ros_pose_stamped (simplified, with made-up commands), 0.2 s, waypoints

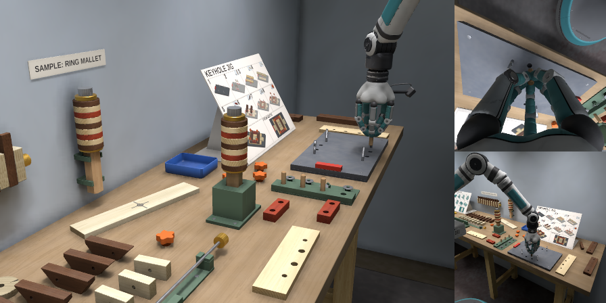R 409 -441 922, -1 1 -100, 51 86 0, 6, tips 0 -9 146, 10 -3 146, 7 10 147, -7 10 147, -10 -3 147. Base. Camera 206 933 1309, 42 -85 -32, -90 -44 -1
pose: {position: {x: 0.4085, y: -0.4411, z: 0.9218}, orientation: {x: -0.262, y: -0.965, z: -0.003, w: 0.004}}
gripper: {position: 0.0062}
thumb: {thumb_x: 0.0000, thumb_y: -0.0093, thumb_z: 0.1465}
index: {index_x: 0.0100, index_y: -0.0029, index_z: 0.1462}
middle: {middle_x: 0.0071, middle_y: 0.0097, middle_z: 0.1467}
ring: {ring_x: -0.0069, ring_y: 0.0098, ring_z: 0.1466}
little: {little_x: -0.0099, little_y: -0.0027, little_z: 0.1467}
base: {forward: 0.0000, left: 0.0000, turn_left: 0.000}

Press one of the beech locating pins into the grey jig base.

pose: {position: {x: 0.4078, y: -0.4429, z: 0.9177}, orientation: {x: -0.262, y: -0.965, z: 0.000, w: 0.003}}
gripper: {position: 0.0076}
thumb: {thumb_x: 0.0000, thumb_y: 0.0080, thumb_z: 0.1351}
index: {index_x: -0.0121, index_y: 0.0036, index_z: 0.1296}
middle: {middle_x: -0.0086, middle_y: -0.0105, middle_z: 0.1297}
ring: {ring_x: 0.0082, ring_y: -0.0112, ring_z: 0.1293}
little: {little_x: 0.0145, little_y: 0.0048, little_z: 0.1292}
